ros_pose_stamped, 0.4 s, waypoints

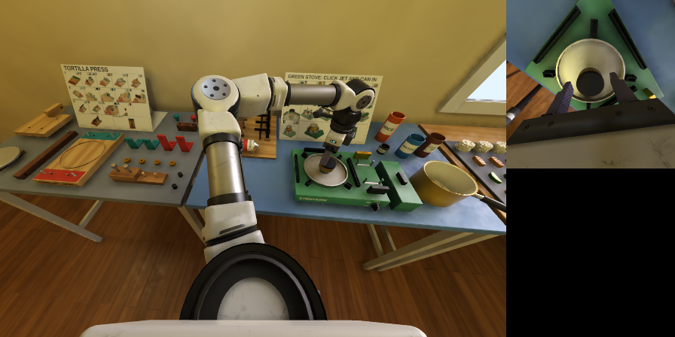R 679 -270 128, 1 0 -100, 83 -55 1, 68. Base. Head 0 50. Camera 247 0 567, 64 0 -77, 0 -100 0
pose: {position: {x: 0.6790, y: -0.2695, z: 0.1278}, orientation: {x: 0.881, y: 0.473, z: 0.002, w: 0.003}}
gripper: {position: 0.0682}
base: {forward: 0.0000, left: 0.0000, turn_left: 0.000}
head: {pan: 0.001, tilt: 0.872}

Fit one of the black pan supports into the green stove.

pose: {position: {x: 0.7851, y: -0.1709, z: 0.1427}, orientation: {x: 0.819, y: 0.574, z: 0.001, w: 0.003}}
